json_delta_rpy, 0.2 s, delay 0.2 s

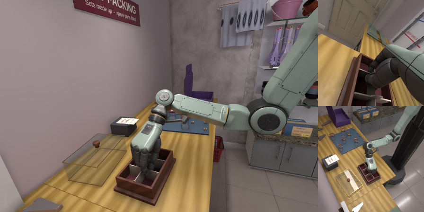R 563 230 57, 2 15 -99, 14 98 15, 2, tips 20 41 148, 22 69 150, 8 53 78, -14 51 70. Camera 309 581 441, 45 -83 -33, -88 -46 -6

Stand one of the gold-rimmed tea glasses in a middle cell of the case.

{"arm": {"position": {"x": 0.0, "y": 0.1, "z": 4.4}, "grip": 0.04, "index": {"index_x": 0.3, "index_y": -1.2, "index_z": 0.0}, "ring": {"ring_x": -0.5, "ring_y": -1.3, "ring_z": 3.3}}}
